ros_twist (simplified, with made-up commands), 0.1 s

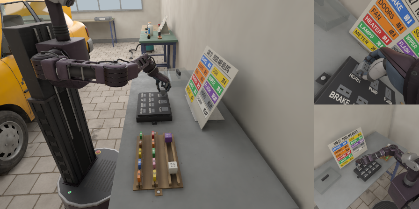R 499 143 73, 0 0 -100, 96 29 0, 23, tips 13 20 105, 20 56 105, 5 56 105, -9 35 47, -18 35 43. Base. Camera 698 -755 526, -22 83 -51, 97 24 -2

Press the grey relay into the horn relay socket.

twist: {linear: {x: -0.001, y: -0.001, z: -0.019}, angular: {x: 0.00, y: 0.00, z: 0.00}}
gripper: {position: 0.008}
thumb: {thumb_x: 0.000, thumb_y: 0.000, thumb_z: 0.000}
index: {index_x: 0.000, index_y: 0.000, index_z: 0.000}
middle: {middle_x: 0.000, middle_y: 0.000, middle_z: 0.000}
ring: {ring_x: 0.000, ring_y: 0.000, ring_z: 0.000}
little: {little_x: 0.000, little_y: 0.000, little_z: 0.000}
cmd_vel: {linear: {x: 0.000, y: 0.000}, angular: {z: 0.00}}
